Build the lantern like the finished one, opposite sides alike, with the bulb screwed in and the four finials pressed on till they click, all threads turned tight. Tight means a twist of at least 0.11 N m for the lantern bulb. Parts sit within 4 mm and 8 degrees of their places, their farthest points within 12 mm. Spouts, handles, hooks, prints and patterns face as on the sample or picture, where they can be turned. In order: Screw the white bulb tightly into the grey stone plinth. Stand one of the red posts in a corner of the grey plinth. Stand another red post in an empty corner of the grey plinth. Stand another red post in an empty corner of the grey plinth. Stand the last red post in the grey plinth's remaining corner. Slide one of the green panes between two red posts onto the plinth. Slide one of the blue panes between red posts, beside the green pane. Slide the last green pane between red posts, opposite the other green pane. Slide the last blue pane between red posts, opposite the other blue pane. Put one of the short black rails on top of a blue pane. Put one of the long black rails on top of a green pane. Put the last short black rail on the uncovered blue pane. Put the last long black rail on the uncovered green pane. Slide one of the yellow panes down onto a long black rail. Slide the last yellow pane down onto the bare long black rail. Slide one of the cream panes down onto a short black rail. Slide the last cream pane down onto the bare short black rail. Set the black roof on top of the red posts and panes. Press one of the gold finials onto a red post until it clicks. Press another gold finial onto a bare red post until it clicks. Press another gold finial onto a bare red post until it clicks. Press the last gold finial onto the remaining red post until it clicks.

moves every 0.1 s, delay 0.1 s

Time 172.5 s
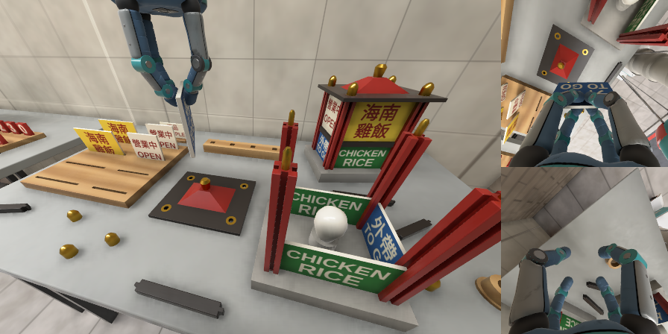C535 R620545276500600501400500507055t500466623i534500623m500534623r466500623e641456216 L483509305500600500584500446006t500509622i509500623m500490622r490500623e414455314 E515535

L536477488500519500500
L531480489500518500500
L525485491500518499500
L521489493500518499500
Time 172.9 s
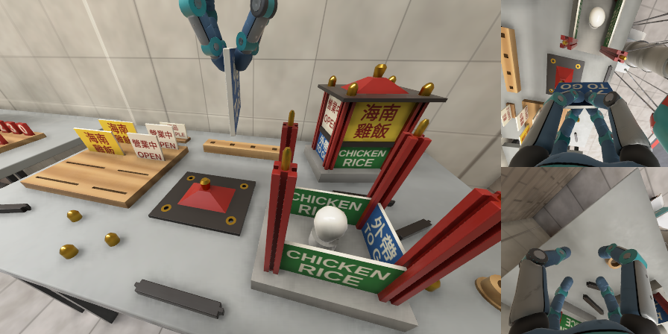C535 R620545276500600501400500507055t500466623i534500623m500534623r466500623e641456216 L499500300500600500566500425006t500509622i509500623m500490622r490500623e429452315 E515535

L524490492500513500500
L528491490500507500500i488501494m499511494r513501493
L524499492i488501494m499511494r513501493
L514507495i488501494m499511494r513501493
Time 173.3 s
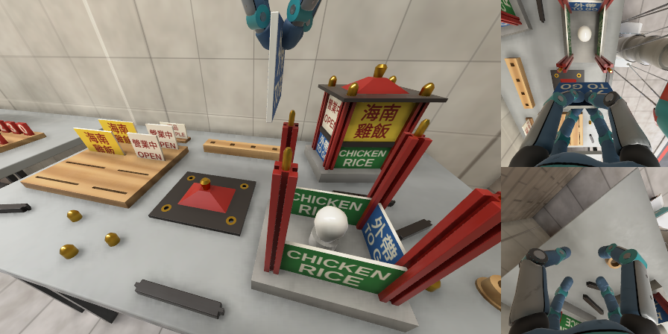C535 R620545276500600501400500507055t500466623i534500623m500534623r466500623e641456216 L510497296500600500552500415006t500509622i509500623m500490622r490500623e441451314 E515535

L505507497i488501493m499511494r513501493
Li488501493m499511494r513501493
L500499499i488501493m499511494r513501493
Li488501493m499511494r513501493
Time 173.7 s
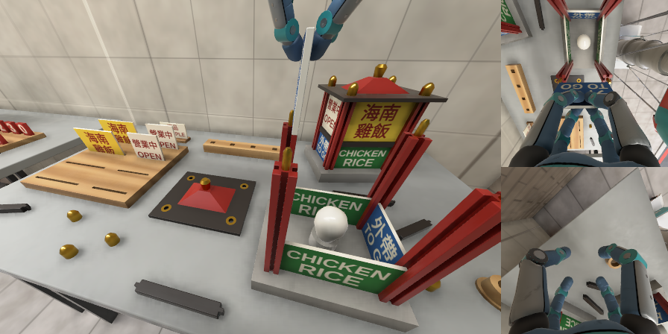C535 R620545276500600501400500507055t500466623i534500623m500534623r466500623e641456216 L512500296500600500553500415006t500509622i509500623m500490622r490500623e442452314 E515535

Li488502493m499511494r513502493
Li488502493m499511494r513502493
L500499499501501500500i488502493m499511494r513502493
L499501499i488502493m499511494r513502493
L499502498502500500500i488502493m499511494r513502493
L498502498i488502493m499511494r513502493
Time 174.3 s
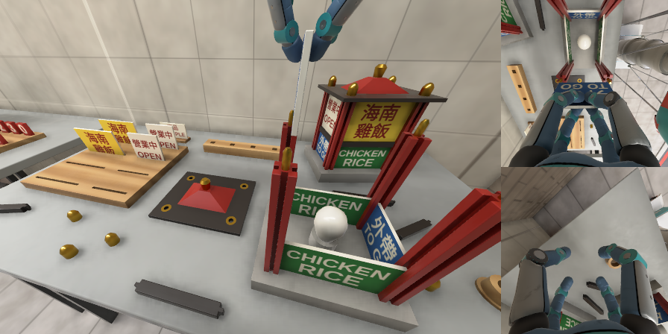C535 R620545276500600501400500507055t500466623i534500623m500534623r466500623e641456216 L512500296500600501552501415006t500509622i509500623m500490622r490500623e442452314 E515535

L498502498502500499500i488502493m499511494r513502493
L499502498502500499500i488502493m499511494r513502493
L499502498502500500500i488502493m499511494r514502493
L499502498502500500500i488502493m499511494r514502493
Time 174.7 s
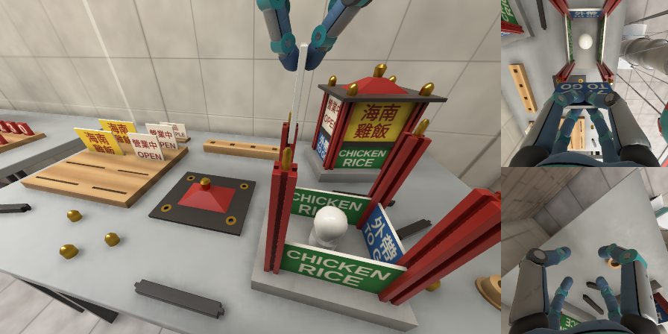C535 R620545276500600501400500507055t500466623i534500623m500534623r466500623e641456216 L512502295501600504552503415006t500509622i509500623m500490622r490500623e442452314 E515535

L499502498i488502493m499511494r514502492
L498502499502500500500i488502493m499511494r514502492
L499503499i488502493m499511494r514502492
L500503499i488502493m499511494r513502492
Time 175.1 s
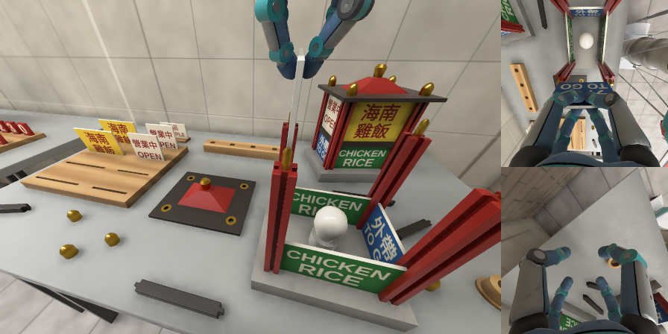C535 R620545276500600501400500507055t500466623i534500623m500534623r466500623e641456216 L511503295501600507552505415006t500509622i509500623m500490622r490500623e442452314 E515535

L500504499i488502493m499511494r513502492
L499504499i488502493m499511494r513502492
L499504499i488502493m499511494r513502492
L500504499i488502493m499511494r513502492
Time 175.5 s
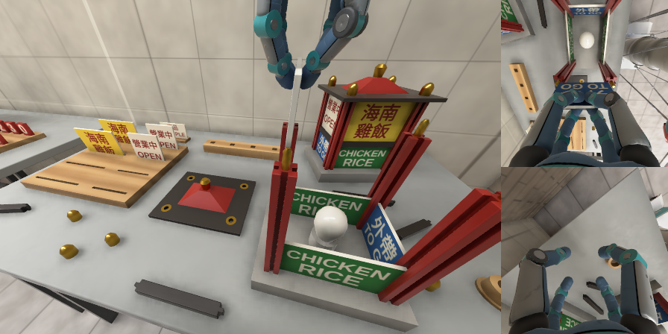C535 R620545276500600501400500507055t500466623i534500623m500534623r466500623e641456216 L511506295501600507552505415006t500509622i509500623m500490622r490500623e442454315 E515535

L500503499i488502493m499511494r513502492
L500502498i488502493m499511494r513502492
L499501498i488502493m499511494r513502493
L499501498i488502493m499511494r513502493
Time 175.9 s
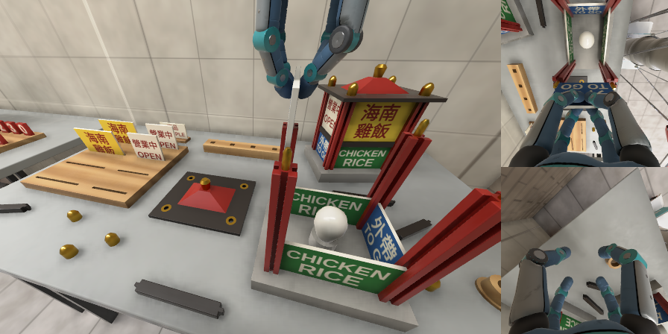C535 R620545276500600501400500507055t500466623i534500623m500534623r466500623e641456216 L511507295501600507552505415006t500509622i509500623m500490622r490500623e442455315 E515535

L499501499i489502493m499511494r513502493
L500502499i489502493m499511494r514502492
L500502500499500500500i489502493m498511494r514502492
L500501500498500500500i489502493m498511494r514502492
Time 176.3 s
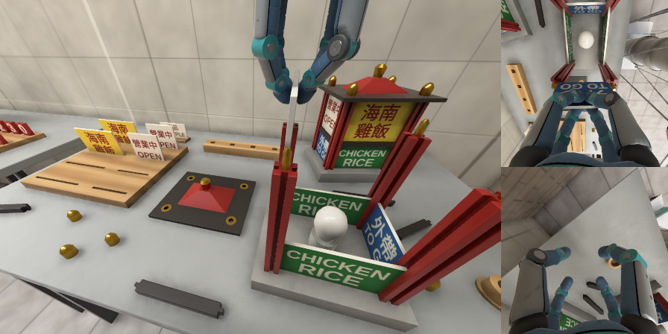C535 R620545276500600501400500507055t500466623i534500623m500534623r466500623e641456216 L511509295501600506552505415006t500509622i509500622m500490622r490500623e442455315 E515535

L500500501498500500500i489502494m498511495r514502493
Li489502494m498511495r514502493
L500500500498500500500i489502494m498511494r514502492
L500500500498500501500i488502494m498511494r514502492
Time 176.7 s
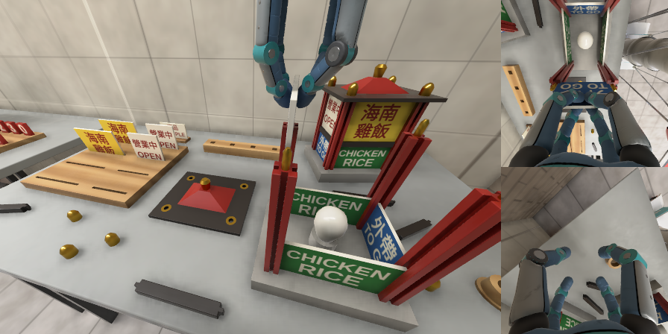C535 R620545276500600501400500507055t500466623i534500623m500534623r466500623e641456216 L511509295501600504552503415006t500509622i509500622m500490623r490500623e442457315 E515535

L500500501498500501500i488502494m498511494r514502492
Li488502494m498511494r513502492
L500499500499500500500i488502493m498511494r514502492
Li488502493m498511494r514502492
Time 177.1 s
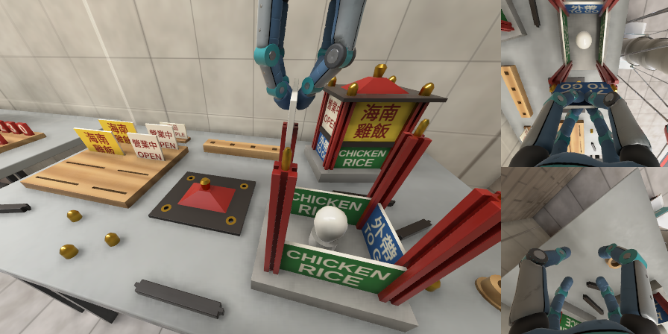C535 R620545276500600501400500507055t500466623i534500623m500534623r466500623e641456216 L511510295500600501552501415006t500509622i509500623m500490623r490500623e442457315 E515535

Li488502493m498511494r513502492
Li488502494m498511494r513502493
Li488502494m498511494r513502493
L500503499i488502493m498511494r514502492
L500511499i488502493m498511494r514502492
L500521499i488502493m498510494r514502492
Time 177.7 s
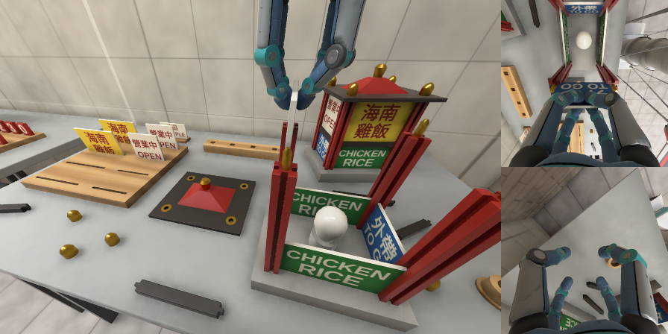C535 R620545276500600501400500507055t500466623i534500623m500534623r466500623e641456216 L511511296500600501552501415006t500509622i509500623m500490623r490500623e442459315 E515535

L500529499i489503493m498511494r514502492
L500534499i489503493m498511494r514503492
L500535499i489503493m498511494r514503492e500518501
L500535499i489503494m498511494r514503492
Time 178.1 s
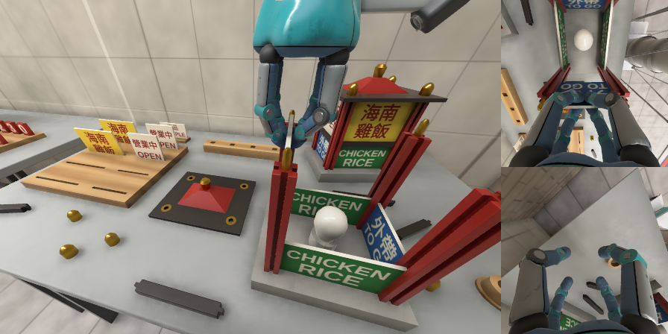C535 R620546276500600501400500507055t500466623i534500623m500534623r466500623e641456216 L511525296499600501552501415006t500509622i509500622m500490622r490500623e443467316 E515535

L500534500i489503494m498511494r514503492
L500535500i489503494m498511494r514503492
L500534500i489503494m498510494r514503492
L500532499500499499500i489503494m498510494r514503492
